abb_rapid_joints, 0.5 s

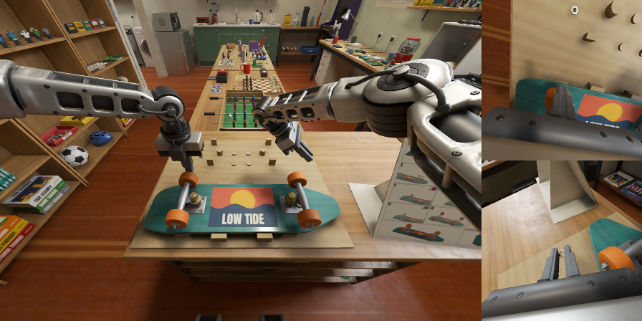R joints 96 6 -128 57 -86 108 153, 502 -222 112, -23 -73 -64, -95 31 0, 12. L joints 106 36 -118 100 -80 70 59, 453 157 105, 0 0 -100, 0 -100 0, 0. Torso joints 457. Base. Head 0 45. Camera 121 0 472, 71 0 -71, 0 -100 0
T_ROB_R: MoveAbsJ [95.8,5.6,-127.8,57.1,-85.7,107.8,152.9], vmax, fine, tool0;
T_ROB_R: g_MoveTo 12.0;
T_ROB_L: MoveAbsJ [105.5,35.6,-117.7,99.6,-80.0,69.7,59.3], vmax, fine, tool0;
T_ROB_L: g_MoveTo 0.0;
Set_torso [456.8];
Set_base [0.0,0.0,0.0];
Set_head [-0.1,45.0];

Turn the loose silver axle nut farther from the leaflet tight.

T_ROB_R: MoveAbsJ [95.8,5.5,-127.8,56.9,-85.7,107.8,152.8], vmax, fine, tool0;
T_ROB_R: g_MoveTo 0.1;
T_ROB_L: MoveAbsJ [104.9,37.1,-118.1,99.7,-81.0,69.2,58.3], vmax, fine, tool0;
Set_base [-0.1,0.0,0.0];
Set_head [-0.2,44.9];
